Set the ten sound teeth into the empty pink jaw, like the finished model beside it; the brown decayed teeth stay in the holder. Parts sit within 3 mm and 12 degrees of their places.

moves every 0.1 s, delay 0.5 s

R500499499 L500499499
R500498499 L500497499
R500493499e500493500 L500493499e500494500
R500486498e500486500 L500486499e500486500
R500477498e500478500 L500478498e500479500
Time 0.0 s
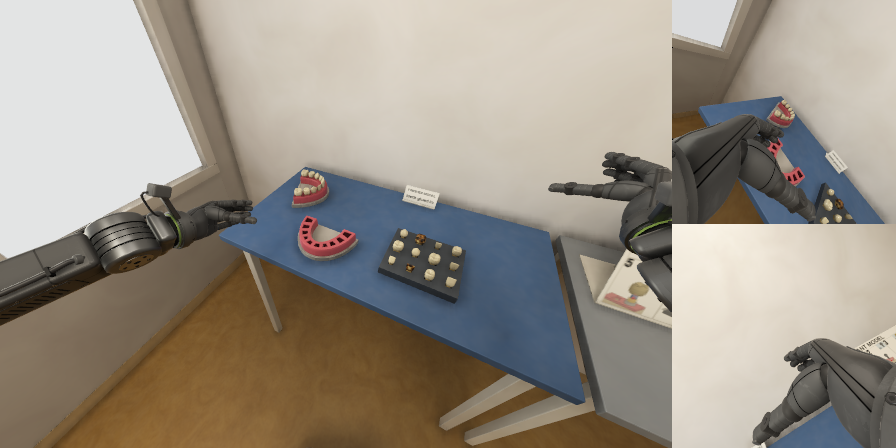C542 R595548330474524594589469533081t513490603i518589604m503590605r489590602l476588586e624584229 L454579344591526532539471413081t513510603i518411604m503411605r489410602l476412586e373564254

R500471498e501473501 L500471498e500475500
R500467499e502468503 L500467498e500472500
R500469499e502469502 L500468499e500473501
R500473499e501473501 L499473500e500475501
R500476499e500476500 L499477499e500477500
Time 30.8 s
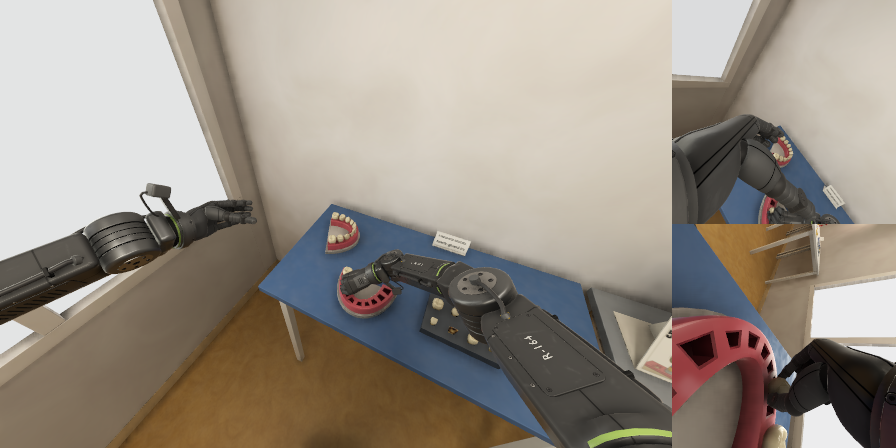C542 R507671360464578550418499443010t513523605i513553606m505537553r492536547l482535543e561590298 L454579344591526532539471413081t513510603i518411604m503411605r489410602l476412586e373564253

R501497499t501508498i501491497
R501496499t500503499i500497499
Rt500499500i500501500
Rt500499500i500501500
R500498498500500501500t500498500i500502500
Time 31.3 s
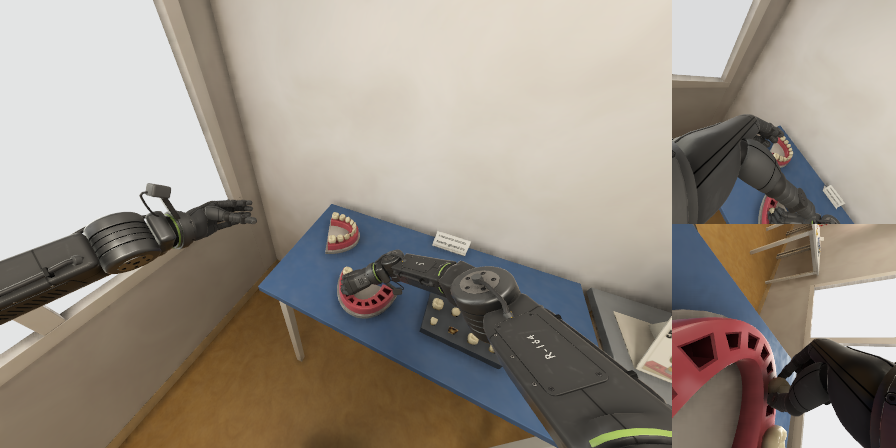C542 R508671360464578551418499443010t513523605i513553606m505537553r492536547l482535543e562589298 L454579344591526532539471413081t513510603i518411604m503411605r489410602l476412586e373564253

Rt500498500i500502500
Rt500495500i500505500m500500501r500500501l500500501
R501499498t500495500i500507500m500499505r500499504l500500502
Rt500497500m500500505r500499503l500499502
Ri500502500m500500505r500498505l501498505
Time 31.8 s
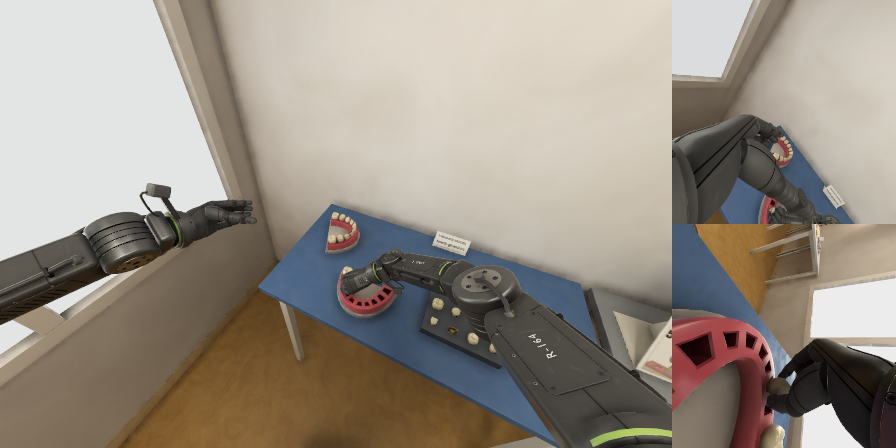C542 R508670360464578551418499443012t513521605i513555606m505537553r492536547l482535543e562589298 L454579344591526532539471413081t513510603i518411604m503411605r489410602l476412586e373564253

Rm500500505l500499503
Rr500499504
Rr500500502l500500501
R501497499i500501499r500500502l501499502
R501490499t500494499i500507499
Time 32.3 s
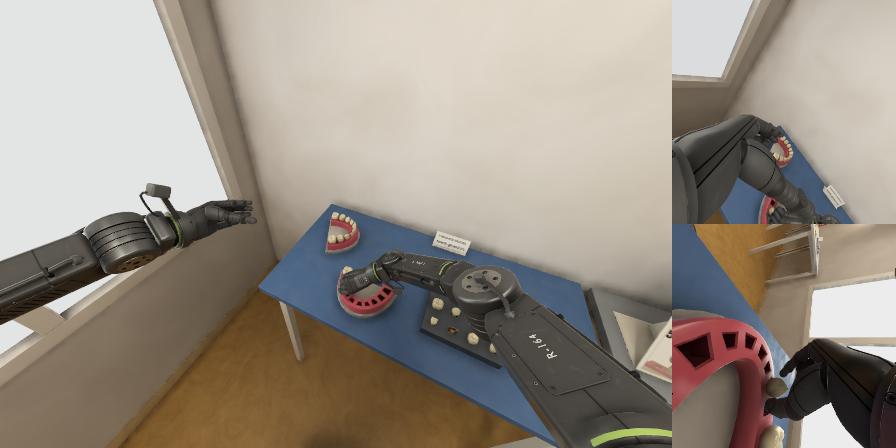C542 R508670360463578550418498443021t513516605i513562606m505537558r492535550l482534545e562589298 L454579344591526532539471413081t513510603i518411604m503411605r489410602l476412586e373564253

R503481498t500494500
R513473495500501500500l500500501
R526472492500503499500t500498500
R544478488499505499500
R556487486498507499500
R564494484497509499500
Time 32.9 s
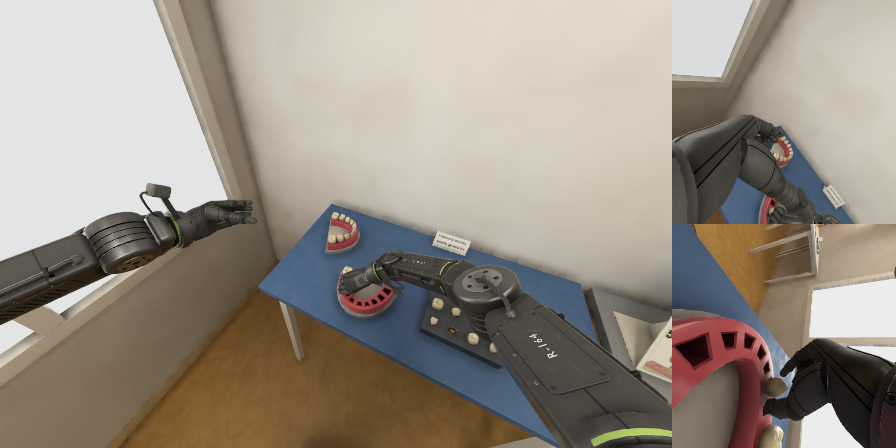C542 R508669360463578550418498443022t513515605i513564605m505537562r492534555l482532549e563588298 L454579344591526532539471413081t513510603i518411604m503411605r489410602l476412586e373564253

R566498483496512498500
R567499483496514498500
R567499483495514498500
R567499483496514498500
R566499483495514498500
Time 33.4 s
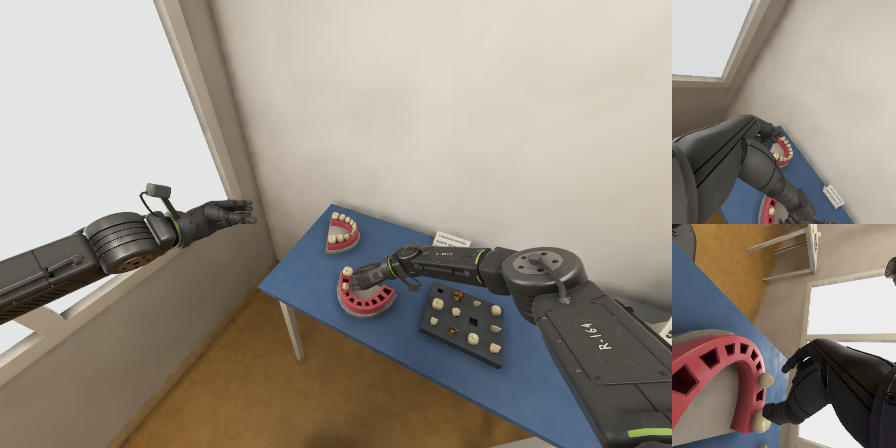C542 R520660357467579552415499447030t513510605i513569605m505537562r492534556l482532550e581577298 L454579344591526532539471413081t513510603i518411604m503411605r489410602l476412586e373564253

R566500483495515498500
R566500483495515499500
R566500484496515499500
R566503484496514499500e522501472
R561509485496512499500e516507475
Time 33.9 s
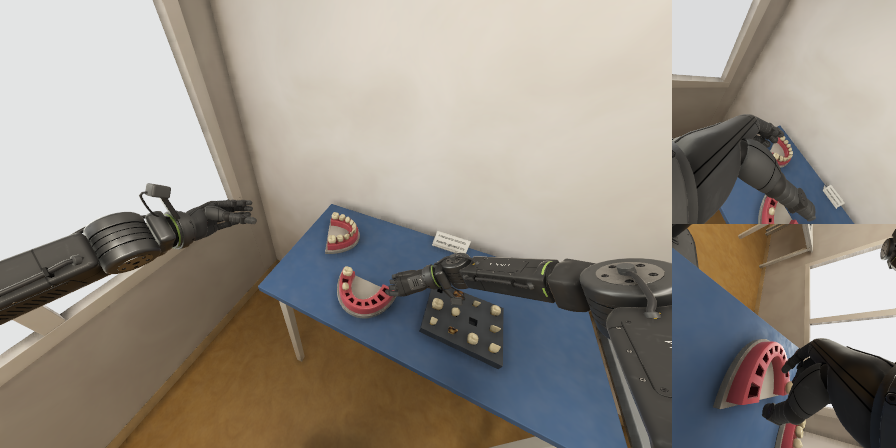C542 R546659351478582552407499463030t513510605i513569605m505537562r492534556l482532550e600572288 L454579344591526532539471413081t513510603i518411604m503411605r489410602l476412586e373564253

R553515487497510499500e509512483
R538520490497507499500
R523520494498505499500
R510514496
R503507498
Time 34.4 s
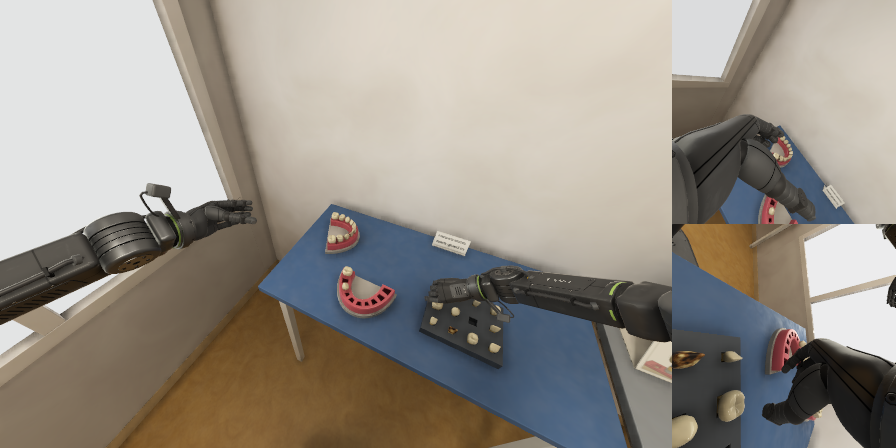C542 R577660344492586550401499486030t513510605i513569605m505537562r492534556l482532550e613569275 L454579344591526532539471413081t513510603i518411604m503411605r489410602l476412586e373564254

hold
hold
hold
hold
hold
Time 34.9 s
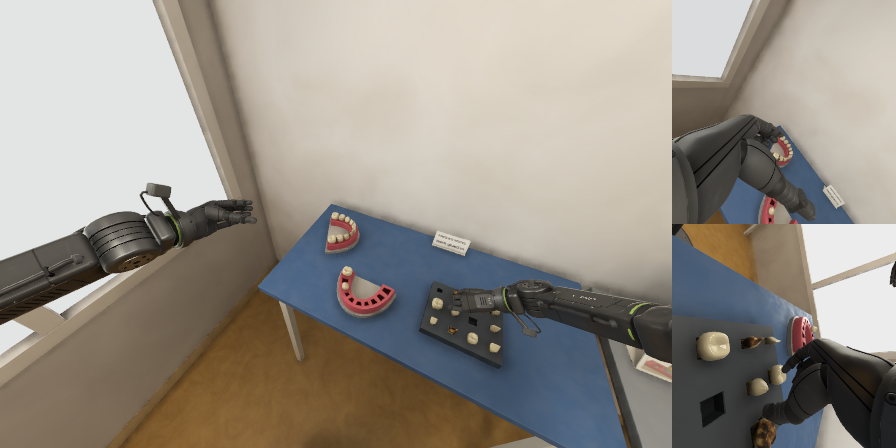C542 R593667340498588547400500497030t513510605i513569605m505537562r492534556l482532550e614574271 L454579344591526532539471413081t513510603i518411604m503411605r489410602l476412586e372564254

R499499500
R498500500
hold
hold
R500499499
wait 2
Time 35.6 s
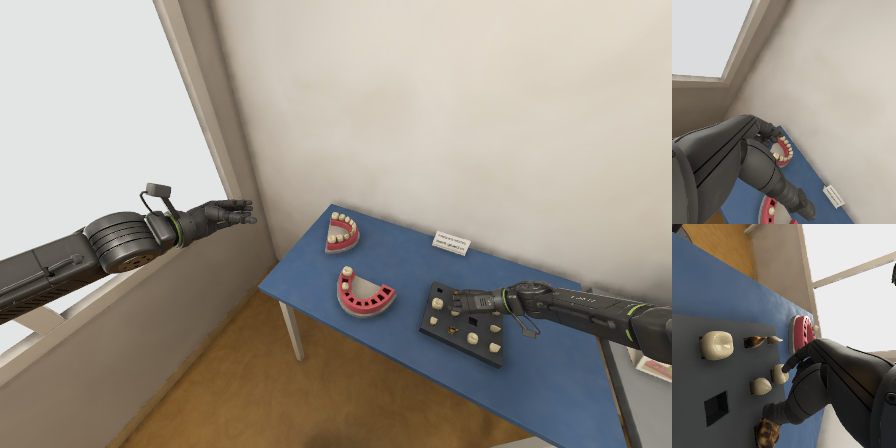C542 R593668340498588547400500497030t513510605i513569605m505537562r492534556l482532550e614575271 L454579344591526532539471413081t513510603i518411604m503411605r489410602l476412586e373564254

R500506499t500505500i500495500
R500513500
R500517500t500505500i500495500
R500516500t500504500i500496500
R500512500t500504500i500496500
R500508499t500504500i500496500
R499504499t500504500i500496500
R500502499t500504500i500496500
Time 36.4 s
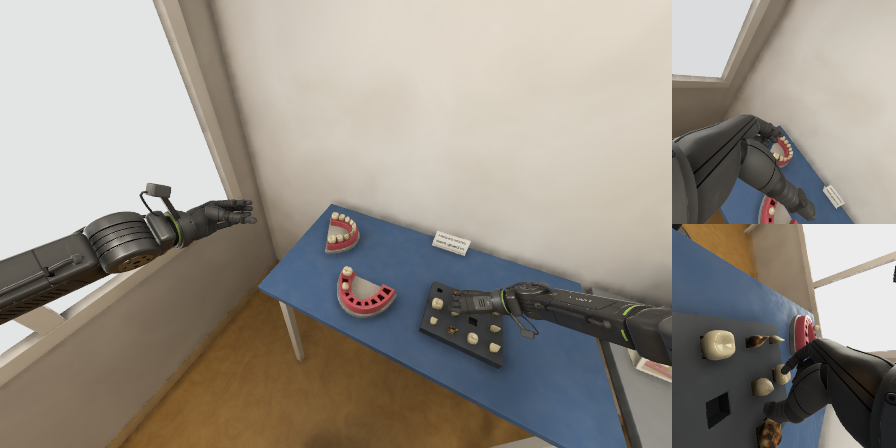C542 R593670340499588547400500497025t513513605i513565605m505537562r492534556l482532550e613576272 L454579344591526532539471413081t513510603i518411604m503411605r489410602l476412586e373564254

Rt500504500
Rt500505500i500497500
Rt500505500i500496500
Rt500501500i499500500
Rt500504499i500496499r500500499l500500499
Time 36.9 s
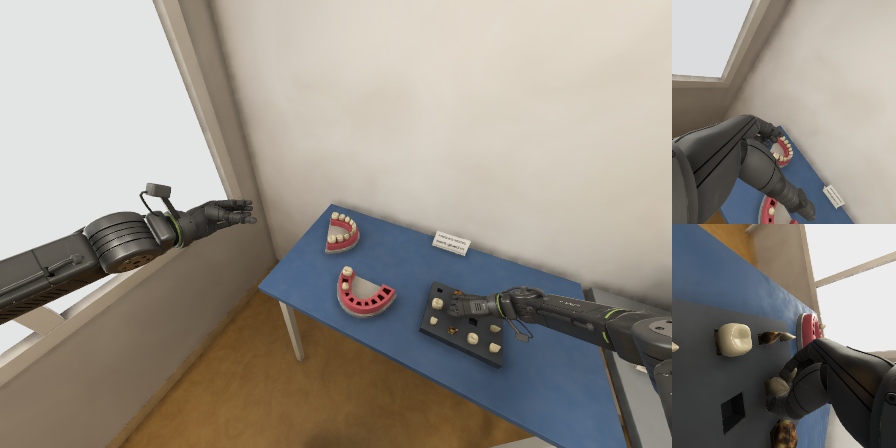C542 R593675340498588547400500497016t513519605i513559605m505537562r492534556l482532550e610581273 L454579344591526532539471413081t513510603i518411604m503411605r489410602l476412586e373564254

R500498499t501508497i501492497m500500497r500500497l501500498
R500491499
R500483499t500509498i501491498l501500498
R500476499m500500497r500500498l500500498
R499472499501502500500r500500498l500500498
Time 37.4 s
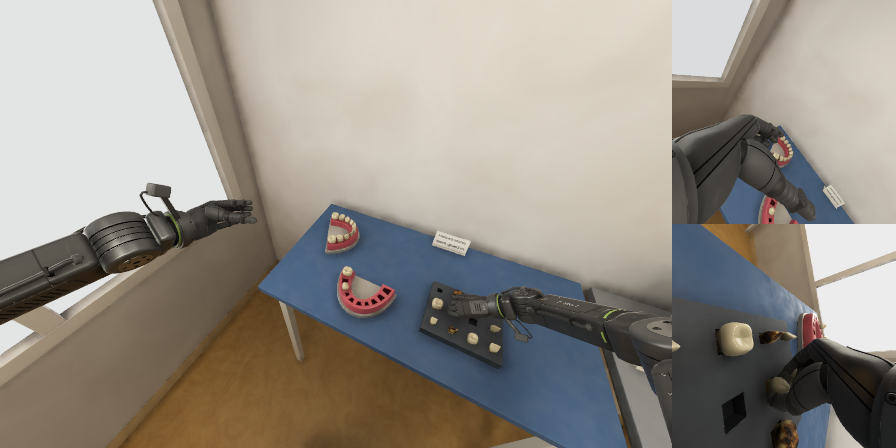C542 R593675341499588547400500497011t513523605i513557605m505537562r492534556l482532550e610581273 L454579344591526532539471413081t513510603i518411604m503411605r489410602l476412586e373564254

R496472499500507500500m500500497r500500498l500500498
R493474499500512500500
R488476500500518500500m500500498r500500498l500501498
R485478501501521500500
R480479502501523501500m500500498r500501498
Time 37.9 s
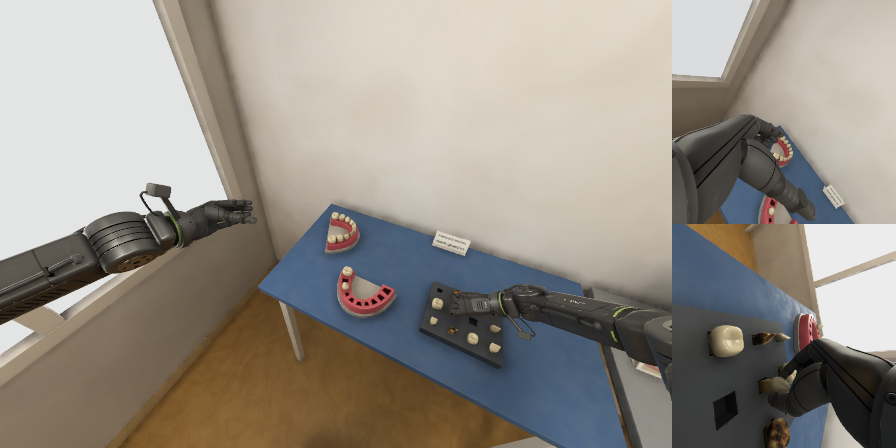C542 R593671340499588547400500497009t513524604i513555605m506537558r492534552l483533547e612578272 L454579344591526532539471413081t513510603i518411604m503411605r489410602l476412586e373564254

R476481502500524501500
R472485503500524501500
R470489503500525500500m500501499r499501499l500501499
R469493503500524500500
R469496502500524500500
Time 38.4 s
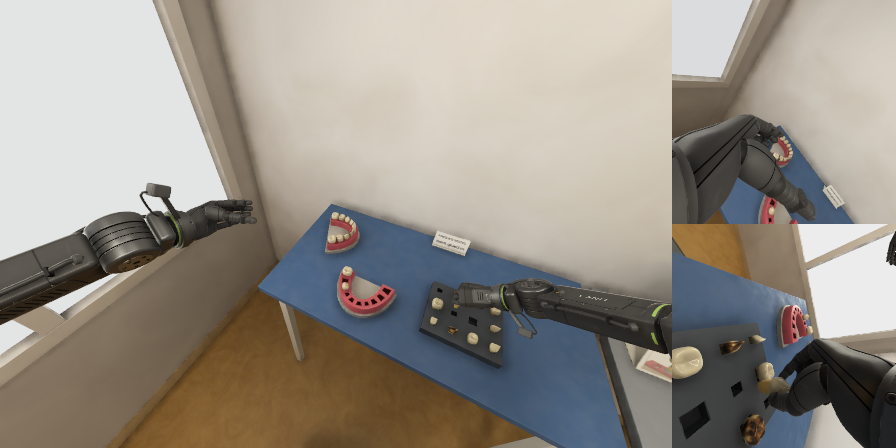C542 R590660341508588546401500516009t513524605i513555605m506537555r492533549l482533544e618568267 L454579344591526532539471413081t513510603i518411604m503411605r489410602l476412586e373564254

R469497503501524500500e490512513
R469498503501525500500e487518515
R469499503500525500500r500501499l500501499
R470500503500525500500
R470500504500524500500
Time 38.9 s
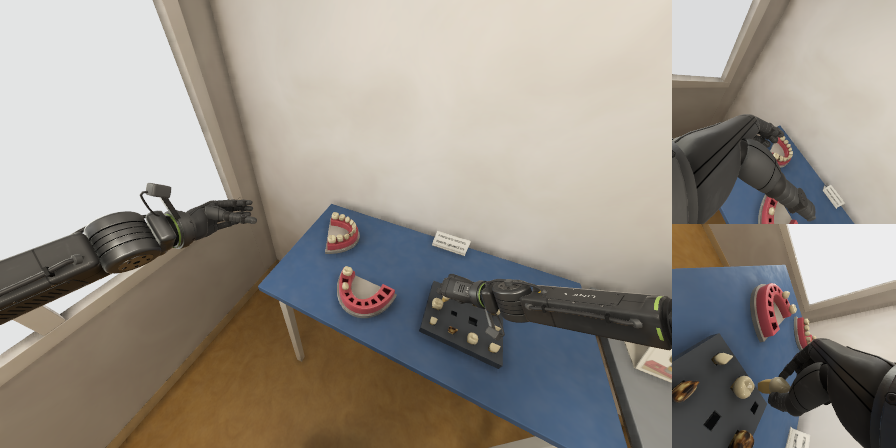C542 R579655342523588541413500550010t513524605i513555605m506538553r492535548l482534543e618563269 L454579344591526532539471413081t513510603i518411604m503411605r489410602l476412586e373564254

R469499504500524499500
R469499504500524499500
R469499503500525499500
R470499503500525500500e462511529
R470499503500525500500e458509529
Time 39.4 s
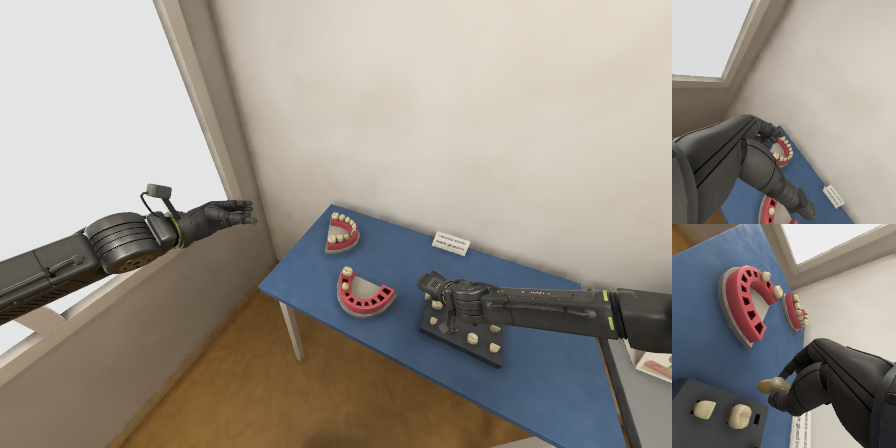C542 R566654344536588530437500578010t513524605i513555605m506538553r491536547l482535542e612569277 L454579344591526532539471413081t513510603i518411604m503411605r489410602l476412586e373564254

R470499504501524500500e458509526
R470500504500524500500e454507525
R470500504500524500500e447497528
R471500504500524500500e439481531
R474500504500524499500e436476528
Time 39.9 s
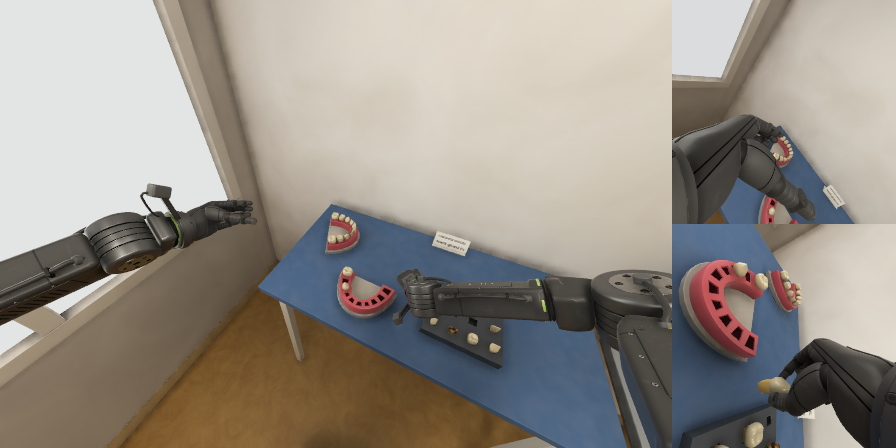C542 R553654345545588514469500595010t513524605i513555605m506538553r491536547l482535542e599575288 L454579344591526532539471413081t513510603i518411604m503411605r489410602l476412586e373564254

R477500504500524499500e436477522
R480500503500525500500e440484515
R483501502500525500500e447489508
R486502502500524500500e451496504
R489502502500522500500e458500501
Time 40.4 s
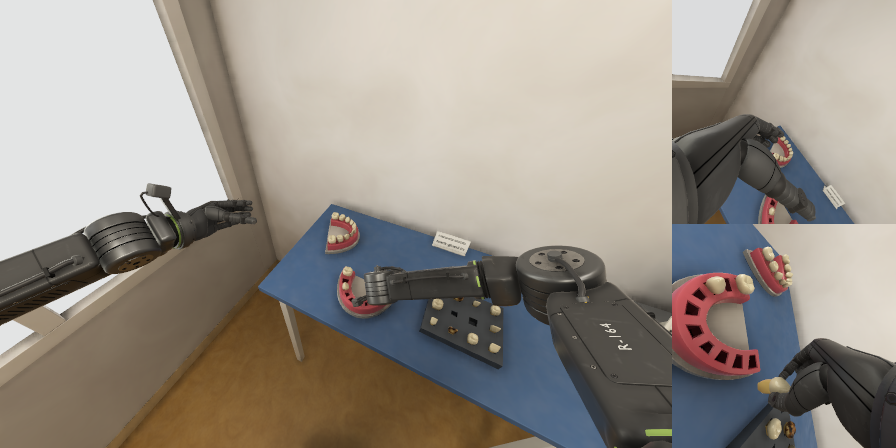C542 R540655346547588497505500600010t513524605i513555605m506538553r491536547l482535542e579575299 L454579344591526532539471413081t513510603i518411604m503411605r489410602l476412586e373564254

R491503501500517500500e467504499
R494502500500512500500e478504498
hold
hold
R501500499500501500500
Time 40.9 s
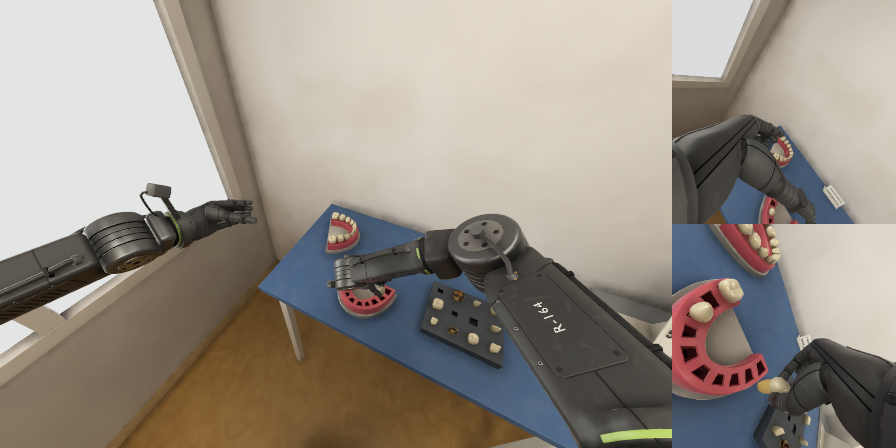C542 R532656348543588480541500591010t513524605i513555605m506538553r491536547l482535542e555568305 L454579344591526532539471413081t513510603i518411604m503411605r489410602l476412586e373564253

hold
R501500499
hold
hold
hold
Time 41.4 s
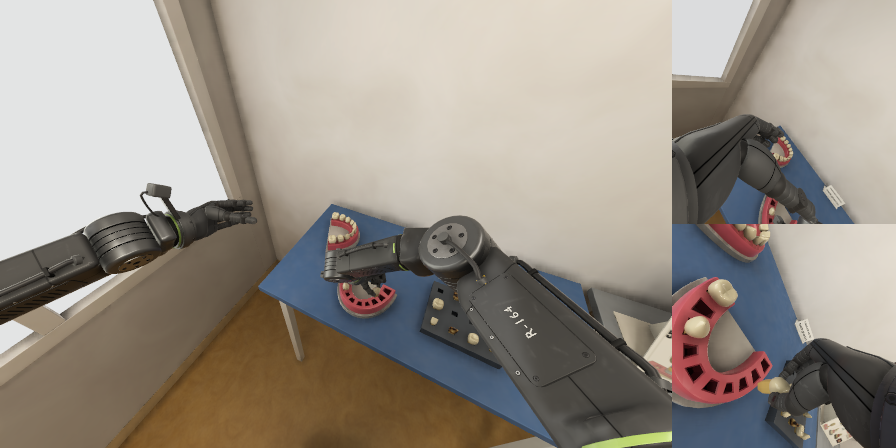C542 R529656348540588473556500583010t513524605i513555605m506538553r491536547l482535542e546568305 L454579344591526532539471413081t513510603i518411604m503411605r489410602l476412586e373564253

R502499498
R503499498
hold
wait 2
R501505499501500501500
R501510499
